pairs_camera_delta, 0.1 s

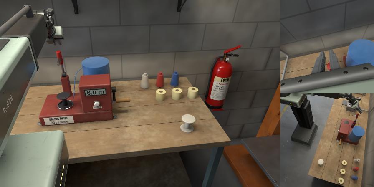R -433 -266 1086, -12 12 99, 99 -8 13, 15. Camera 707, 1 -84 -55

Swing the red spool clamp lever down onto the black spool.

position x=-5 y=+2 z=+36 rotation rx=-6.6 ry=+0.3 rz=-1.2
